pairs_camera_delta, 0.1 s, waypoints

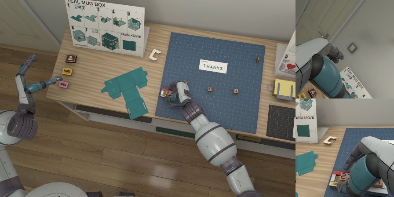R 115 -33 1489, -49 6 87, 30 -93 23, 19, tips 22 31 153, 23 86 155, 9 54 90. L -412 -120 1128, 61 -66 44, 78 60 -17, 119, tips 21 13 152, 30 -130 154, 6 -130 154. Base. Camera 1483, -8 -26 -96

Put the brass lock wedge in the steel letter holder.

R: position x=+5 y=-7 z=-14 grip=-1 thumb thumb_x=+0 thumb_y=+0 thumb_z=+0 index index_x=+0 index_y=+0 index_z=+0 middle middle_x=+0 middle_y=+0 middle_z=+2 | L: position x=+0 y=+0 z=+0 | base forward=+0 left=+1 turn_left=+0.0
